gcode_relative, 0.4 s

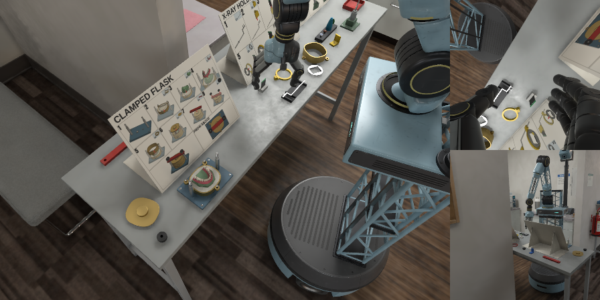R 436 -95 144, 2 1 -100, 96 26 2, 107, tips 0 -66 176, 30 64 178, 0 64 178, -30 64 179. Base. Camera 303 749 924, 20 -53 -83, -93 -36 0

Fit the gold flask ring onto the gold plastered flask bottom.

G91 G1 X-22.0 Y-85.9 Z-0.3 A0.2 B0.0 C6.1 S107.6
